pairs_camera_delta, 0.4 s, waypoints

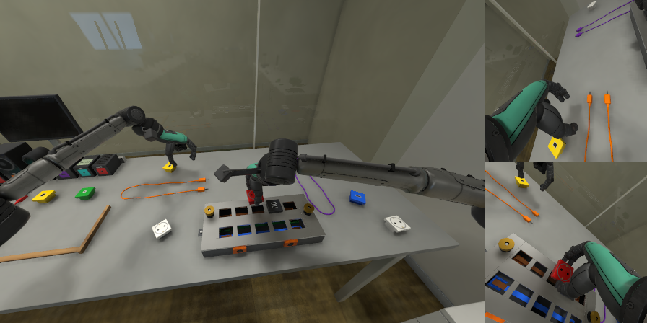R 36 96 475, 1 80 60, -18 -59 78, 40, tips 15 19 124, 24 74 126, 6 74 126, -10 43 56, -22 42 51. L -228 -6 622, 1 80 60, -77 39 -50, 55, tips 15 -12 124, 24 -82 126, 6 -82 125, -10 -40 66, -22 -39 60. Base. Head 5 29. Camera 1281, -1 -79 -61

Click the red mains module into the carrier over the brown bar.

R: position x=-86 y=+28 z=+10 rotation rx=+0.6 ry=+2.2 rz=+1.8 grip=-15 thumb thumb_x=+2 thumb_y=+23 thumb_z=-5 index index_x=-1 index_y=-12 index_z=-2 middle middle_x=+0 middle_y=-10 middle_z=-3 ring ring_x=+0 ring_y=-1 ring_z=+0 little little_x=+0 little_y=+0 little_z=+0 | L: position x=+0 y=+0 z=+0 rotation rx=+0.0 ry=+0.0 rz=+0.1 grip=+1 thumb thumb_x=+0 thumb_y=+0 thumb_z=+0 index index_x=+0 index_y=-1 index_z=+0 middle middle_x=+0 middle_y=+0 middle_z=+1 ring ring_x=+0 ring_y=+0 ring_z=+0 little little_x=+0 little_y=+0 little_z=+0 | base forward=+0 left=+0 turn_left=+0.0
